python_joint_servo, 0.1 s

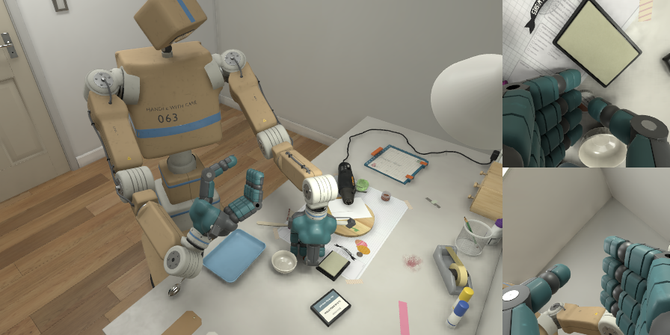R joints 56 6 40 141 -97 54, 608 19 1106, -25 72 65, 46 68 -57, 43, tips 0 -36 180, 43 33 184, 14 33 184, -14 33 184, -43 33 184. L joints 61 12 47 15 -103 161, 695 204 781, 0 -1 -100, 88 -47 0, 7, tips 0 16 177, 43 -17 182, 14 -17 182, -14 -17 182, -43 -17 182. Torso joints 418. Camera 1215 -252 1605, -72 36 -59, 44 90 0
right.servo_j([0.969, 0.101, 0.694, 2.456, -1.695, 0.949])
right.gripper.move(0.043)
right.move_thumb(0.000, -0.036, 0.180)
right.move_index(0.043, 0.033, 0.184)
right.move_middle(0.014, 0.033, 0.184)
right.move_ring(-0.014, 0.033, 0.184)
right.move_little(-0.043, 0.033, 0.184)
left.servo_j([1.061, 0.203, 0.828, 0.259, -1.803, 2.812])
left.gripper.move(0.007)
left.move_thumb(0.000, 0.016, 0.177)
left.move_index(0.043, -0.017, 0.182)
left.move_middle(0.014, -0.017, 0.182)
left.move_ring(-0.014, -0.017, 0.182)
left.move_little(-0.043, -0.017, 0.182)
torso.move(0.418)

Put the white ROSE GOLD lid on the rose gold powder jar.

right.servo_j([0.967, 0.101, 0.700, 2.456, -1.693, 0.951])
left.servo_j([1.067, 0.210, 0.863, 0.268, -1.840, 2.819])
left.gripper.move(0.000)
left.move_thumb(0.000, -0.003, 0.168)
left.move_index(0.043, -0.009, 0.179)
left.move_middle(0.014, -0.009, 0.179)
left.move_ring(-0.014, -0.009, 0.179)
left.move_little(-0.043, -0.009, 0.179)
